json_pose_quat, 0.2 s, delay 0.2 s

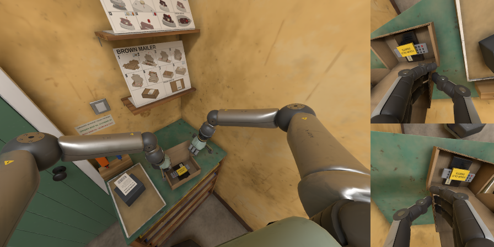R 591 -216 994, 18 21 -96, -54 84 8, 0, tips 0 -7 143, 23 4 144, 0 7 146, -23 7 146. L 534 -10 995, 28 -11 -95, 4 99 -10, 0, tips 0 6 143, 23 0 144, 0 -8 147, -23 -6 146. Base. Head -16 41. Camera 138 -25 1657, 72 -21 -66, -28 -96 0
{"right": {"position": [0.591, -0.216, 0.994], "rotation": [0.116, -0.276, 0.951, 0.077], "gripper": 0.000, "thumb": [0.000, -0.007, 0.143], "index": [0.023, 0.004, 0.144], "middle": [0.000, 0.007, 0.146], "ring": [-0.023, 0.007, 0.146]}, "left": {"position": [0.534, -0.010, 0.995], "rotation": [0.142, 0.014, 0.988, -0.053], "gripper": 0.000, "thumb": [0.000, 0.006, 0.143], "index": [0.023, 0.000, 0.144], "middle": [0.000, -0.008, 0.147], "ring": [-0.023, -0.006, 0.146]}, "base": [0.000, 0.000, 0.000], "head": [-0.279, 0.715]}

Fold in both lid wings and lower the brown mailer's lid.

{"right": {"position": [0.578, -0.205, 0.990], "rotation": [0.166, -0.100, 0.971, 0.144], "thumb": [0.000, 0.007, 0.136], "index": [0.023, -0.002, 0.142], "middle": [0.000, -0.004, 0.140], "ring": [-0.023, -0.004, 0.141]}, "left": {"position": [0.528, -0.025, 0.989], "rotation": [0.207, -0.153, 0.961, -0.098], "thumb": [0.000, -0.008, 0.135], "index": [0.023, 0.001, 0.144], "middle": [0.000, 0.008, 0.139], "ring": [-0.023, 0.004, 0.141]}}
